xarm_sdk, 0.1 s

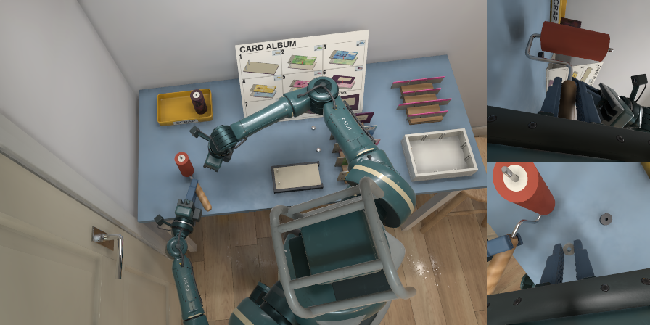R 516 -72 908, 28 13 -95, 39 -92 -1, 17. L 509 22 894, 46 -88 -6, -1 -7 100, 21. Base. Camera 46 183 2119, 29 -24 -93, -76 -65 -7
right.set_servo_cartesian([516.1, -72.1, 907.8, -179.4, -18.1, 22.8])
right.set_gripper_position(128)
left.set_servo_cartesian([508.6, 22.5, 893.8, 93.3, -2.4, 27.6])
left.set_gripper_position(166)
base.move(0.0, 0.0, 0.0)

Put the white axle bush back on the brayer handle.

right.set_servo_cartesian([531.5, -58.5, 952.8, -179.5, -18.0, 22.9])
right.set_gripper_position(2)
left.set_servo_cartesian([508.5, 22.6, 894.5, 93.0, -2.5, 27.6])
left.set_gripper_position(3)
